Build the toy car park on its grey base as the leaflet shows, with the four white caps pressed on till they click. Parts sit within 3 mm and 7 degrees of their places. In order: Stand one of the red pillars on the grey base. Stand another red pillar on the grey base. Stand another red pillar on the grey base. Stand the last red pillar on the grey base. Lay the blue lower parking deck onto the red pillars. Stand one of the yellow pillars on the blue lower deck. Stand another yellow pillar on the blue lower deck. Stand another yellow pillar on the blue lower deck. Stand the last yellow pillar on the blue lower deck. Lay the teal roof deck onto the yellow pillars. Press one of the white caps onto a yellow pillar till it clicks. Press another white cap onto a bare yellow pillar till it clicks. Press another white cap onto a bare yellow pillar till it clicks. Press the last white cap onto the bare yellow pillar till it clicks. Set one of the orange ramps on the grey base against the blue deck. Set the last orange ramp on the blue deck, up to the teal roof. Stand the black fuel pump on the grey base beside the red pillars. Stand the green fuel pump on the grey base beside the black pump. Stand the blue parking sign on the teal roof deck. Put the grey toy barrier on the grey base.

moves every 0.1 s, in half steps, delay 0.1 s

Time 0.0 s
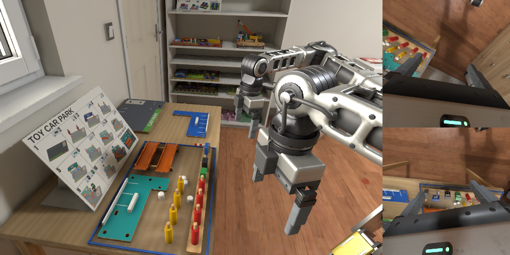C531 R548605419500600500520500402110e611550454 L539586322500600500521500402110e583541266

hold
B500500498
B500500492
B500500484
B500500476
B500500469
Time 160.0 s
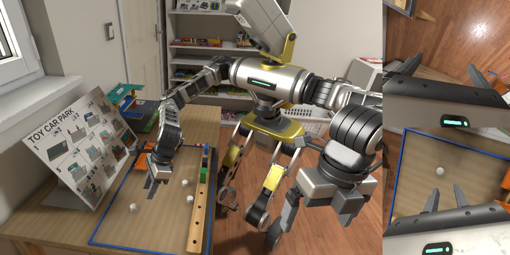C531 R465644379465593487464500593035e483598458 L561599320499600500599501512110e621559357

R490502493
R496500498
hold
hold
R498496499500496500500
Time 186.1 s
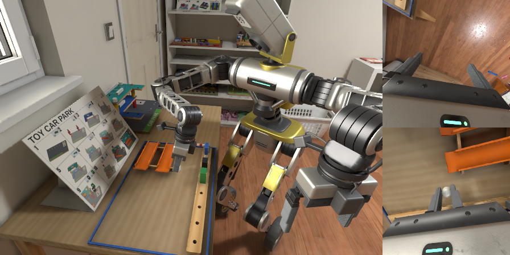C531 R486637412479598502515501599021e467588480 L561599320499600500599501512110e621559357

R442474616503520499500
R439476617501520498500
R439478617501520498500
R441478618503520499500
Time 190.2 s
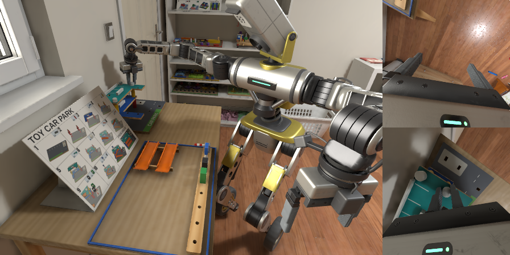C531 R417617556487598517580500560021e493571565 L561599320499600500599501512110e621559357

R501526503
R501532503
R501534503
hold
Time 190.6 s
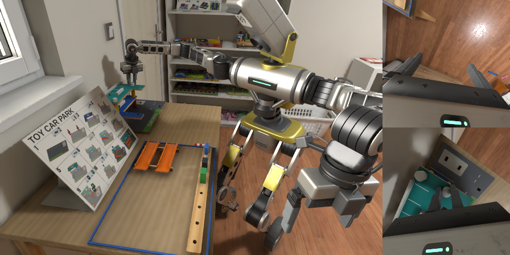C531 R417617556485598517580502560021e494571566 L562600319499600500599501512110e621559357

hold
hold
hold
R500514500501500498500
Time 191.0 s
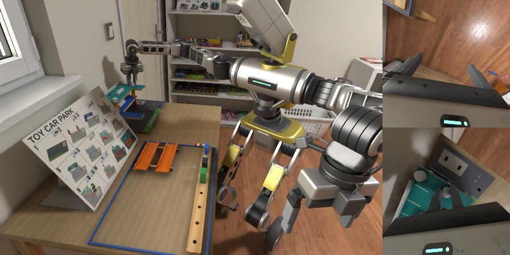C531 R417618556485598517580502560021e494571566 L562600319499600500599501512110e621559357

R500502500500500500510
R500500500500500500509
hold
hold
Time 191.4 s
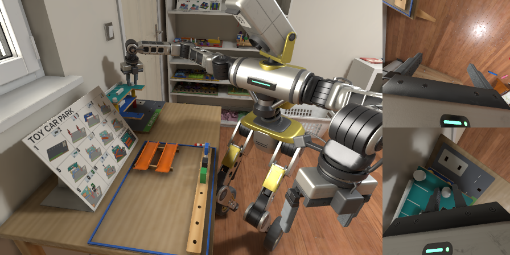C531 R417617556485597517580501560030e495571566 L561599320499600500599501512110e621559357

R500498500
R501486498
R502472496
R508470484500498500500
R513476469500494500500e504504502
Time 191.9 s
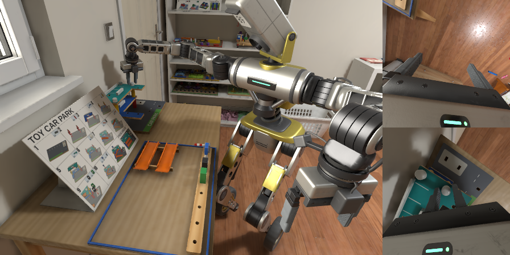C531 R418613554485597517580502560030e494570566 L561599320499600500599501512110e621559357

R525486445498484499500e504508504
R536496428496474498500
R542508416497460496500
R544516412498448495500
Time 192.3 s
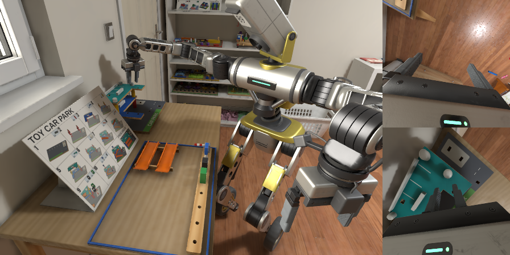C531 R423611542484598513570502571030e496571567 L561599320499600500599501512110e621559357

R542518411498442495500
R543518414496442494500
R543522414496442494500
R543524414498442495500e487508491
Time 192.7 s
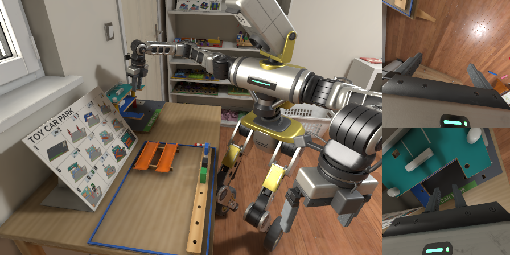C531 R432615524484599505535501594030e496571567 L561599320499600500599500512110e621559357

R543524414499442493500e479510485
R543524414499442493490e472510479
R544524417501442494500
R544524417500442496500
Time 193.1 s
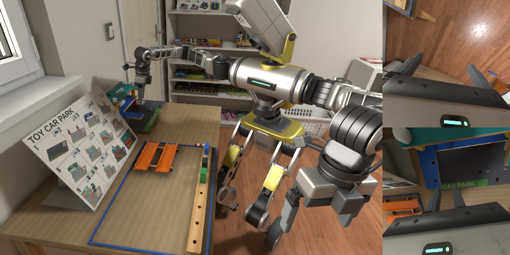C531 R442621503488599498487501599020e490573563 L561599320499600500599501512110e621559357

R544526417501444494500
R544528417503444495500
R544528417503442495500
R543526419503442495500
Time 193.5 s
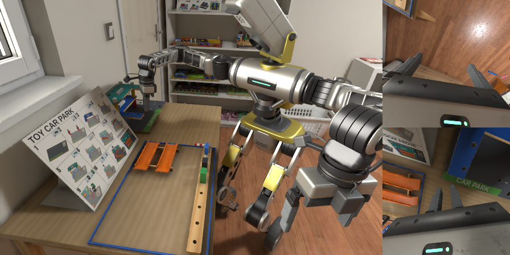C531 R451627485493600496447500585020e481575554 L561599320499600500599501512110e621559357

R543526419503442495500
R543526419504442497500
R543526419504442497500
R543526419504442497500
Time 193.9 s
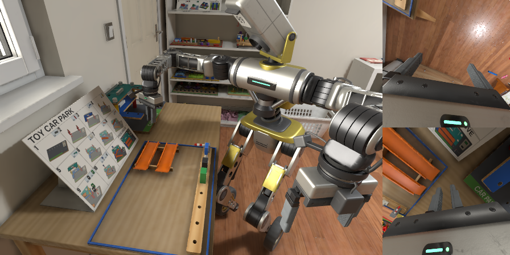C531 R459631469498600496419500559020e471580540 L561599320499600500599501512110e621559357

R543526419505444498500e465520413
R544528417505448498500e470520407
R541524418503460499500e477518411
R538524427503472499500
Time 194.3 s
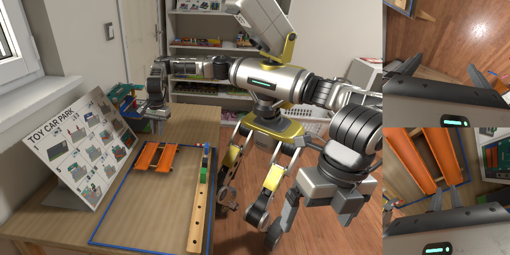C531 R467637451500600500403500523020e464584521 L561599320499600500599501512110e621559357

R527518446500486500500
R518512464
R511506483
R504502493500500500500
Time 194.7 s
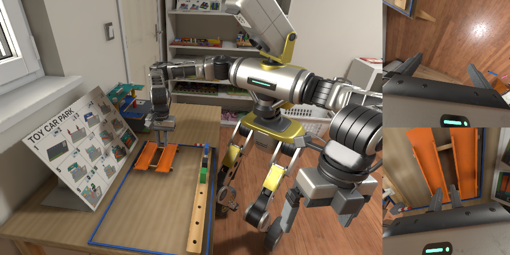C531 R473641441500600500401500514020e463586512 L561599320499600500599501512110e621559357

R500500500
hold
hold
hold
R499510502
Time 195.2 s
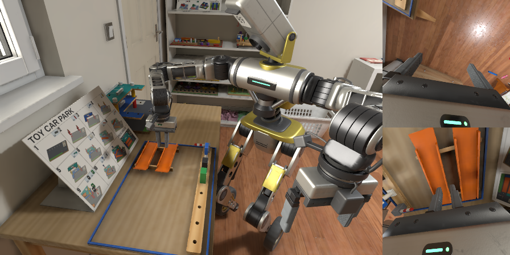C531 R473641440500600500401500514020e463586512 L561599320499600500599501512110e621559357

R499520502
R499532502
R498536499
R500532500
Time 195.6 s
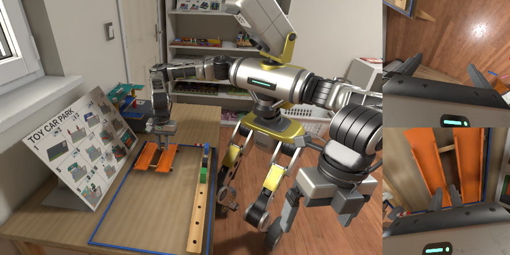C531 R473647441500600501401500514020e463589512 L561599320499600500599501512110e621559357

R500522500
R502512501
R500504500
hold
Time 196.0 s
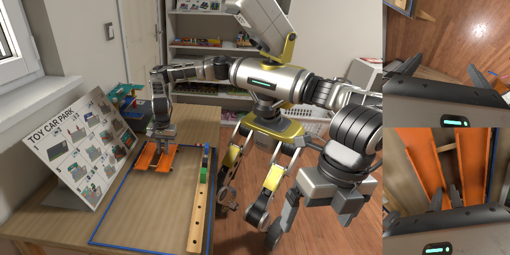C531 R473650441500600501401500514020e464590512 L561599320499600500599501512110e621559357

R500498500500500500480
hold
R500500500
hold
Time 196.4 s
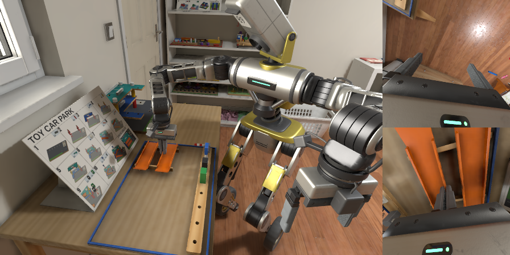C531 R473650441500600501401500514003e464590512 L561599320499600500599501512110e621559357

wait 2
R500484500
R499464502500504500500
R496442507502514501500
R495430515503526499500
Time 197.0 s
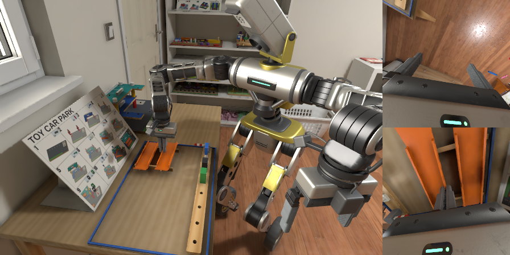C531 R473645441500600501401500516003e463587513 L561599320499600500599501512110e621559357

R493436523505538498500
R491448527506544496500
R489460530506548496500
R488464532506548496500
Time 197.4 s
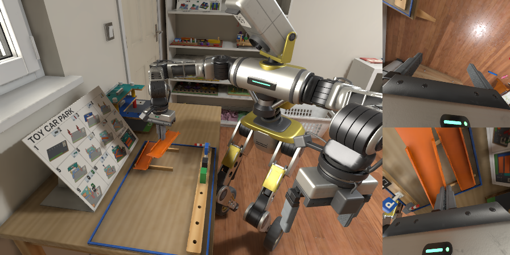C531 R471632446502600504410501543003e463583516 L561599320499600500599501512110e621559357

R488468537506550496500
R487472540507552495500
R487476545507554495500
R485476548505556494500
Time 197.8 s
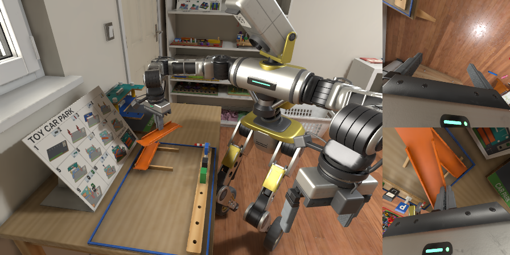C531 R468625454508599507432500574003e465581523 L561599320499600500599501512110e621559357

R484478550504556493500
R481482551504556493500
R481486551504558493500
R481488551504558493500
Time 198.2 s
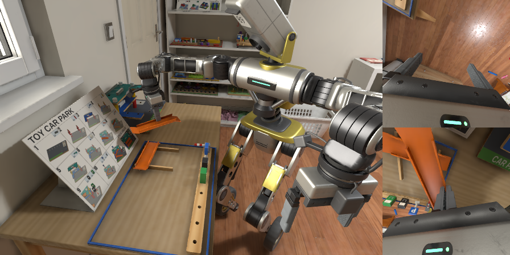C531 R465621467516599504474501596003e468579535 L561599320499600500599501512110e621559357

R483490552502558492500
R481492551500558491500
R481496551500558491500
R480498550500558491500
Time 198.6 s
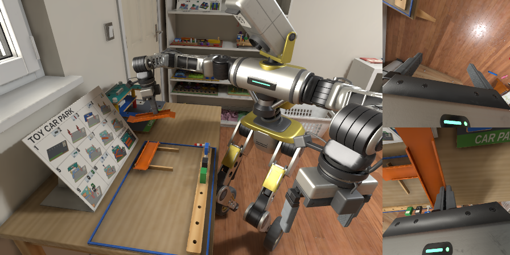C531 R461619476522598497512501599003e475577546 L561599320499600500599501512110e621559357

R480500548499556493500
R480500548496556494500
R480504550496558494500
R478506549495558493500e545492549
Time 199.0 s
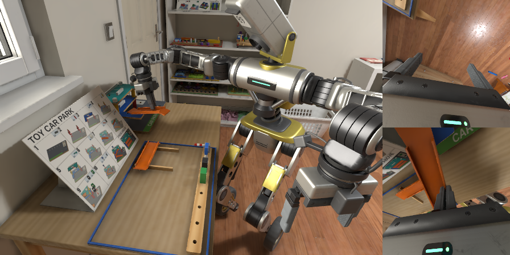C531 R458619487523596485552500586003e484573557 L561599320499600500599501512110e621559357

R478508549495558493500e546496543
R478510549494558495500e548496542
R478514549494556495500
R477516547493556496500
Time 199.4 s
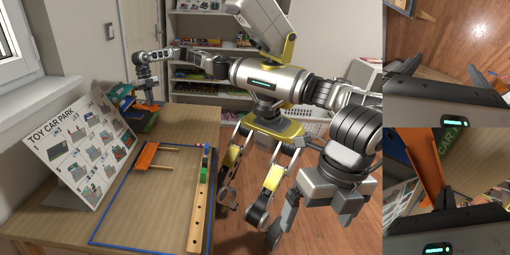C531 R453621498519594472583500556003e494572566 L561599320499600500599501512110e621559357

R477518547495558497500
R476518548494558499500
R476522548492556498500
R476528548492552498500e541498521
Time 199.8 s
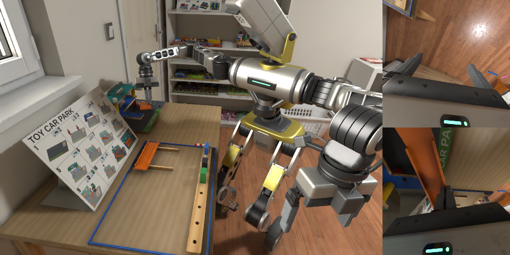C531 R448626509504592461599500511003e505570572 L561599320499600500599501512110e621559357

R477536547496542500500e534506517
R479544541497530501500e523506512
R487542527497518501500e511502505
R494536513e504502502
